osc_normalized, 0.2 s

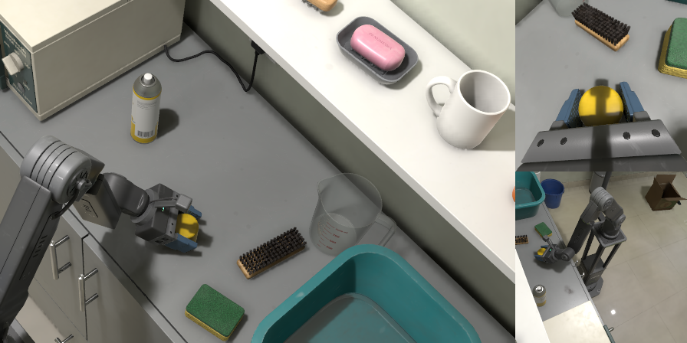R 447 3 34, 53 -61 -59, -75 -66 0, 57. Camera -108 -448 1404, 46 29 -84, 72 -68 16

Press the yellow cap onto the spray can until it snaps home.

[0.000, 0.000, -0.003, 0.000, 0.000, 0.000, -0.06]
